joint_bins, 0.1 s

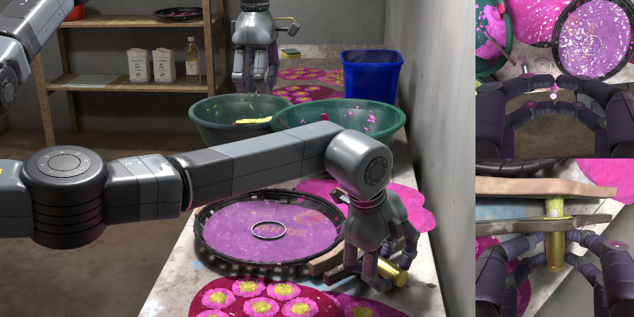R joints 82 -15 -84 29 85 -65 -4, 826 201 773, 21 33 -92, 64 66 39, 29, tips 22 -23 176, 22 25 176, -22 25 176, -22 -24 176. L joints -11 119 11 87 -61 90 -96, 558 479 1010, 0 0 -100, -14 -99 0, 1, tips 22 10 156, 22 -10 156, -22 -9 156, -22 10 156. Torso joints 482. Camera 749 -736 1380, -18 90 -39, 98 18 -4

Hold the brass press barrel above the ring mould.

128 128 128 128 128 128 128 24 128 133 127 128 121 127 128 125 127 128 131 127 128 128 128 128 128 128 128 0 128 127 128 128 128 128 128 128 128 128 127 128 128
